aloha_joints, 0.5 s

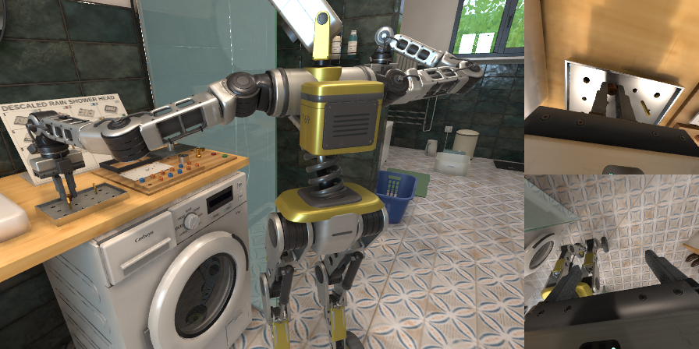R joints 149 88 -110 134 -60 116 -128, 240 -330 1130, 0 0 -100, 0 -100 0, 110. L joints -49 65 65 64 70 -95 -7, 154 726 918, 0 0 -100, 66 -75 0, 14. Torso joints 431. Base. Camera -689 356 1257, 90 -23 -37, -25 -97 -2
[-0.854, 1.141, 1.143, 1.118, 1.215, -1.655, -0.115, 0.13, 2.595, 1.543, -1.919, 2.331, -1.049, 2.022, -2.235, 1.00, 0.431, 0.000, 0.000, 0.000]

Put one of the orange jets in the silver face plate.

[-0.846, 1.138, 1.118, 1.111, 1.220, -1.639, -0.125, 0.00, 2.595, 1.543, -1.919, 2.331, -1.049, 2.022, -2.236, 1.00, 0.431, 0.000, 0.000, 0.000]
